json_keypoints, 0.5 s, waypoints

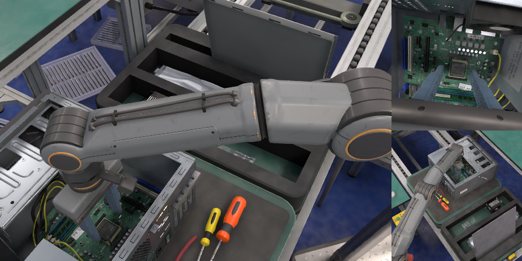R 848 -211 119, -1 1 -100, 71 71 0, 60. Camera 760 187 870, -16 -60 -78, -97 26 0
{"arm": {"points": [848.6, -211.3, 238.7, 819.5, -238.8, 118.6, 876.1, -182.3, 118.7]}}

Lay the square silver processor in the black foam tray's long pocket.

{"arm": {"points": [853.9, -211.8, 218.1, 834.5, -230.1, 98.1, 872.6, -191.9, 98.2]}}
